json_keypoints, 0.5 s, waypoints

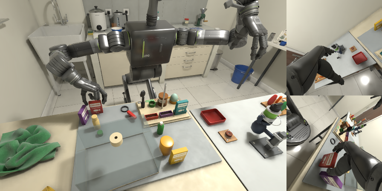R 336 -394 86, 24 -1 -97, 8 100 1, 65, tips 15 7 124, 24 86 125, 7 87 125, -10 41 66, -21 39 59. L 465 273 327, 0 0 -100, -100 0 0, 96, tips 15 12 123, 21 -106 124, 4 -106 125, -13 -107 122, -28 -104 102. Base. Camera 886 -328 550, -73 25 -64, 31 95 2
{"right": {"points": [307.8, -392.1, 202.4, 333.0, -436.0, 85.6, 339.6, -351.1, 86.1], "thumb": [15.1, 6.5, 124.4], "index": [23.7, 86.2, 125.2], "middle": [6.6, 87.3, 125.2], "ring": [-9.7, 40.6, 65.9], "little": [-21.5, 38.8, 59.4]}, "left": {"points": [464.5, 272.9, 446.9, 406.6, 272.8, 326.8, 522.6, 272.8, 326.9], "thumb": [15.1, 12.0, 123.1], "index": [21.1, -105.7, 124.2], "middle": [4.0, -106.2, 125.3], "ring": [-12.5, -106.9, 121.5], "little": [-28.1, -104.4, 102.2]}, "base": [0.0, 0.0, 0.000]}

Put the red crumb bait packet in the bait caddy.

{"right": {"points": [306.2, -391.2, 199.4, 333.7, -424.0, 83.2, 338.5, -363.2, 83.2], "thumb": [15.1, 11.4, 124.4], "index": [23.8, 80.6, 125.8], "middle": [6.6, 78.1, 125.2], "ring": [-9.7, 39.7, 66.0], "little": [-21.2, 38.6, 59.7]}, "left": {"points": [465.3, 273.2, 446.6, 407.0, 273.1, 326.8, 523.0, 273.2, 326.5]}, "base": [-0.3, 0.1, 0.000]}
